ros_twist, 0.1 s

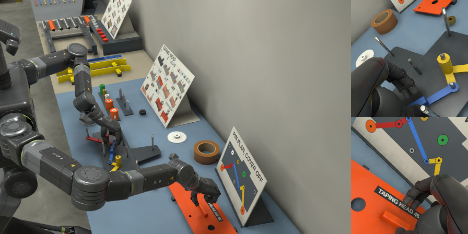R 579 -440 73, 0 0 -100, 100 0 0, 38, tips 15 20 124, 24 73 125, 6 73 125, -10 40 66, -21 39 60. L 352 7 74, -6 -15 -99, -91 41 -1, 14, tips 15 -30 125, 23 -60 126, 7 -59 126, -10 -38 58, -22 -42 51. Base. Camera 128 -1243 1063, 32 76 -56, 92 -38 1

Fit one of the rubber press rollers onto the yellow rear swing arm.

right_twist: {linear: {x: 0.000, y: 0.000, z: 0.000}, angular: {x: 0.00, y: 0.00, z: 0.00}}
right_gripper: {position: 0.039}
right_thumb: {thumb_x: 0.000, thumb_y: 0.000, thumb_z: 0.000}
right_index: {index_x: 0.000, index_y: 0.000, index_z: 0.000}
right_middle: {middle_x: 0.000, middle_y: 0.000, middle_z: 0.000}
right_ring: {ring_x: 0.000, ring_y: 0.000, ring_z: 0.000}
right_little: {little_x: 0.000, little_y: 0.000, little_z: 0.000}
left_twist: {linear: {x: 0.018, y: 0.077, z: 0.194}, angular: {x: 0.06, y: -0.01, z: -0.04}}
left_gripper: {position: 0.036}
left_thumb: {thumb_x: 0.000, thumb_y: 0.054, thumb_z: 0.000}
left_index: {index_x: 0.000, index_y: -0.055, index_z: 0.000}
left_middle: {middle_x: 0.000, middle_y: -0.057, middle_z: 0.000}
left_ring: {ring_x: 0.000, ring_y: -0.005, ring_z: 0.021}
left_little: {little_x: -0.001, little_y: 0.008, little_z: 0.025}
cmd_vel: {linear: {x: 0.000, y: 0.000}, angular: {z: 0.00}}
